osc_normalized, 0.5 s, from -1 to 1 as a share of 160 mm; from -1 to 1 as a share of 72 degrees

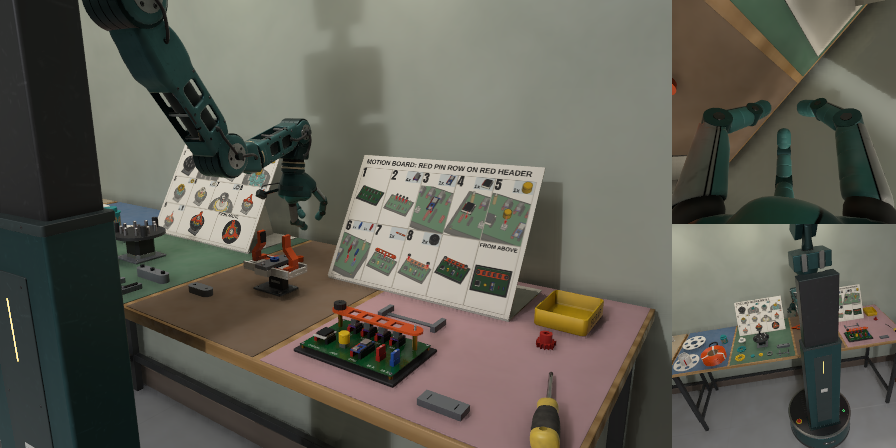R 604 20 86, 53 10 -84, 83 11 54, 36, tips 0 -26 153, 23 13 153, -23 13 153. Base. Camera -536 -793 414, 82 52 -24, 53 -85 -2

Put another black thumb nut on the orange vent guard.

[-0.088, -0.113, 0.016, -0.248, 0.066, 0.451, 0.51, 0.000, 0.000, 0.000, 0.000, 0.000, 0.000, 0.000, 0.000, 0.000, 0.000, 0.000, 0.000]
